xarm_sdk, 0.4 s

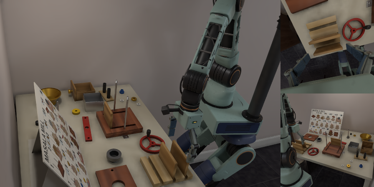R 296 294 102, 0 0 -100, 21 -98 0, 137. Camera 648 1057 783, -19 -85 -50, -98 16 11
arm.set_servo_cartesian([296.3, 294.2, 102.4, 179.9, 0.0, 12.1])
arm.set_gripper_position(843)

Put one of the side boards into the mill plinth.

arm.set_servo_cartesian([295.9, 294.0, 76.2, 180.0, -0.1, 12.1])
